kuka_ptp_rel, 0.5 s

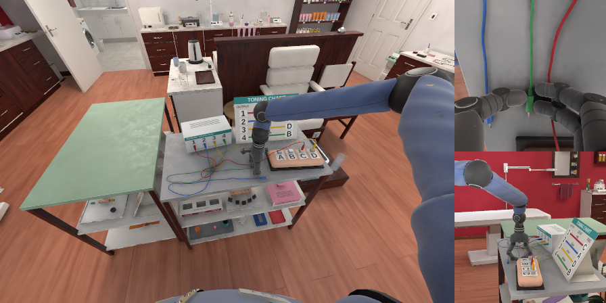R joints 92 34 -114 102 -68 -4 158, 730 -166 3, 0 0 -100, 100 0 0, 10, tips 0 -17 159, 15 16 160, -15 16 160. Torso joints 777. Base. Camera 139 -7 744, 70 -1 -71, -2 -100 0

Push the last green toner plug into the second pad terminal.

PTP_REL {A1 0.00, A2 -0.03, A3 0.01, A4 -0.08, A5 -0.01, A6 0.03, A7 -0.04}
GRIP(0.5)
SET_thumb({thumb_x 0.0, thumb_y 2.6, thumb_z -1.8})
SET_index({index_x 0.0, index_y -5.0, index_z 0.0})
SET_middle({middle_x 0.0, middle_y -4.3, middle_z -1.4})
